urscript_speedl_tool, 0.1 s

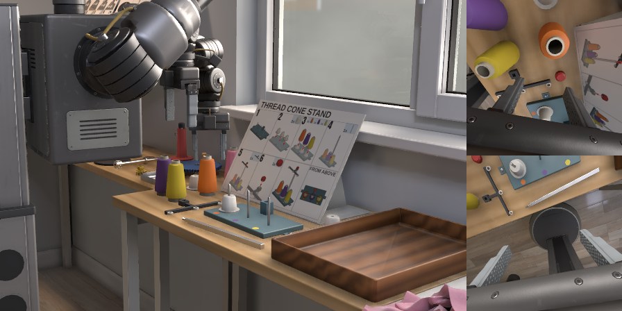R -122 212 1525, 0 100 0, 49 0 -87, 110. L -65 356 1807, 2 99 -11, 99 0 12, 64. Base. Camera 482, 0 19 98, 100 -1 0

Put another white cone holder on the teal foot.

speedl(in_tool([0.000, 0.000, 0.000, 0.00, 0.00, 0.00]), a=5) # right
rq_move(0) # right
speedl(in_tool([0.216, -0.054, -0.080, 0.02, 0.13, 0.00]), a=5) # left
rq_move(107) # left
set_base([0.000, 0.000, 0.00])
